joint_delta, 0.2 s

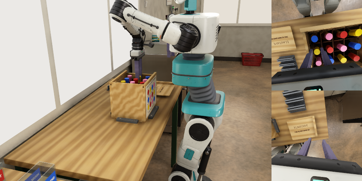R joints 122 107 -108 127 -89 106 37, 267 -453 241, 0 0 -100, -26 -97 0, 50. L joints 113 3 -115 101 -69 63 -88, 363 -36 189, 0 -1 -100, -6 100 -1, 34. Torso joints 396. Base. Camera -143 1309 614, 34 -88 -34, -93 -36 -3

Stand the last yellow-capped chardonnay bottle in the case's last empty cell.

L500500500500500500500508 B500500500
